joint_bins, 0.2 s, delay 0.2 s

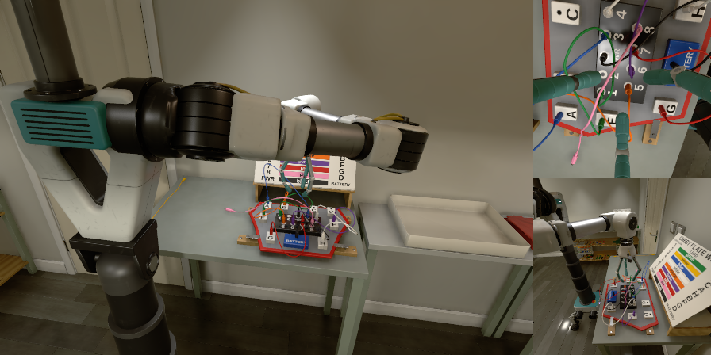R joints 63 67 -70 116 78 -89 -110, 498 -355 1034, 0 0 -100, -92 38 0, 50, tips 0 -31 199, 27 15 200, -27 16 200. Torso joints 521. Base. Camera -415 -365 1549, 88 12 -46, 14 -99 2

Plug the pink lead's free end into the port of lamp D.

126 114 132 125 125 122 206 73 128 128 128 128 128 128 128 128 128 128 128 128 128
